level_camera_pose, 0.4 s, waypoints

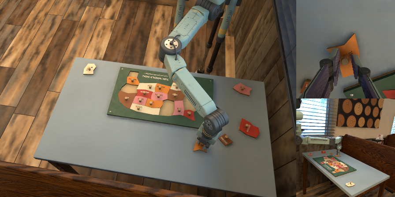R 258 1036 379, 0 100 0, -81 0 58, 23. Base. Camera 1069, 0 86 51, 100 0 0
R564759345500600500419500558023 B500500500

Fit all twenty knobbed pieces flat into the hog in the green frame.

R564759345500600500419500558008
